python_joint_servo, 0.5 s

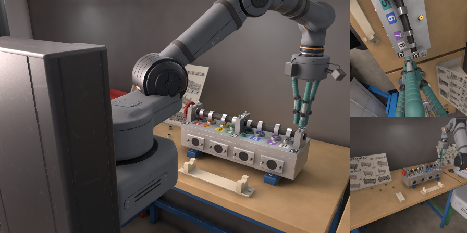R joints -8 38 45 67 -23 80 -166, 612 -206 1024, -1 0 -100, 92 40 -1, 12. Torso joints 821. Base. Camera -321 -418 1359, 76 56 -34, 59 -81 0
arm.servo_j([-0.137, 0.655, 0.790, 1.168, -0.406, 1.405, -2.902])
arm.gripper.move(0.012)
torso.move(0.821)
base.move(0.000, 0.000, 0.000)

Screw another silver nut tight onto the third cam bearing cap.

arm.servo_j([-0.147, 0.665, 0.803, 1.182, -0.394, 1.372, -2.889])
arm.gripper.move(0.007)
